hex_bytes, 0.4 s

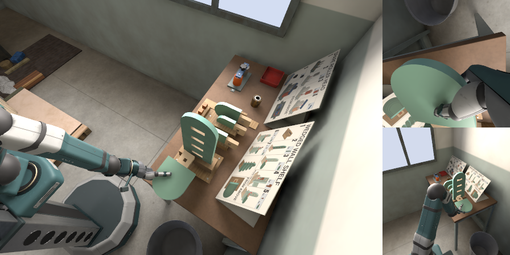R -110 796 223, 100 0 0, 0 99 11, 13, tips 15 35 126, 22 61 128, 3 63 128. Base. Camera 900, -1 87 49, 100 2 0

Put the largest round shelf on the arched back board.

80A8308FF7F9811805FFF800800800800800800800800800800800800
